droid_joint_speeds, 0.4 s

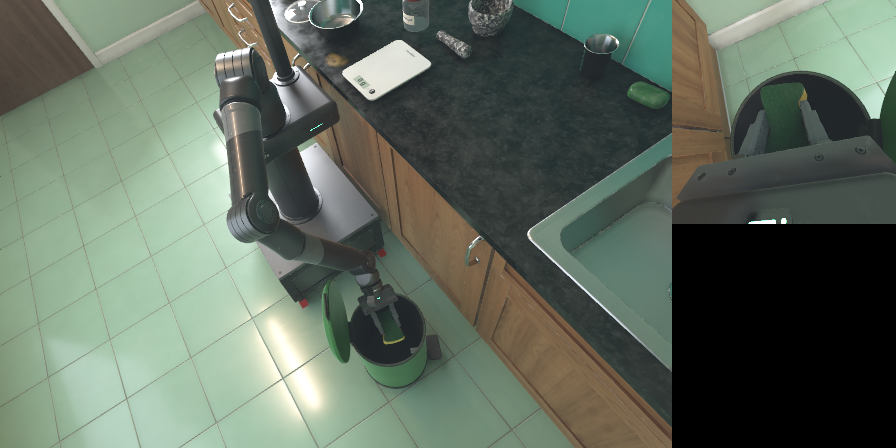R joints 29 100 33 90 6 -53 135, 669 -3 404, 73 -11 -68, -15 -99 1, 45. Camera 1086 -159 1722, -53 14 -83, 51 84 -19

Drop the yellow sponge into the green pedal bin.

[-0.01, 0.04, 0.00, -0.05, -0.01, 0.00, 0.00, 0.60]
